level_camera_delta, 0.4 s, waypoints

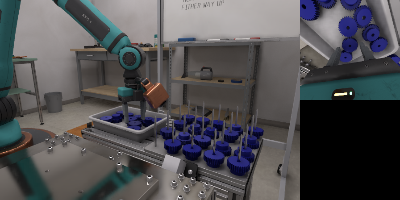R -62 257 729, 0 100 0, 86 0 50, 58. Camera 300, 0 25 97, 100 1 0

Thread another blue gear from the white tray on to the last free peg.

R500517500
